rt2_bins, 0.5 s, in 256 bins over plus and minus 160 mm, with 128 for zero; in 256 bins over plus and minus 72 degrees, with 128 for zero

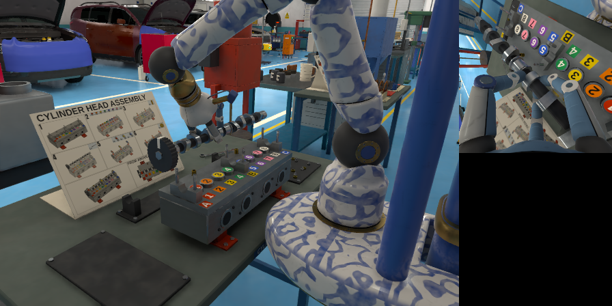R 410 40 232, 1 -67 -75, 0 75 -67, 21, tips 0 -26 143, 9 11 146, -12 11 147. Base. Camera -86 712 507, 52 -77 -37, -82 -57 2

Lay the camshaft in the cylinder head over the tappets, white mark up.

0 106 128 102 128 128 128 193 128 128 128 128 128 128 128 128 128 128 128 128
